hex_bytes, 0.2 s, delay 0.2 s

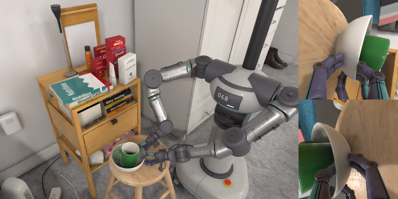R -30 777 676, -72 63 -28, 46 74 49, 1, tips 0 -7 95, 8 4 96, -8 6 96. L -7 768 617, -92 38 13, -37 -93 5, 12, tips 0 11 95, 8 -12 97, -8 -13 96. Camera 1270, 1 58 81, 100 -2 0

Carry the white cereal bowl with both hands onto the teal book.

83C727746800800800FFF8008008008008008008008008008018F6798800800800FFF80080D80C8008008008008157FE
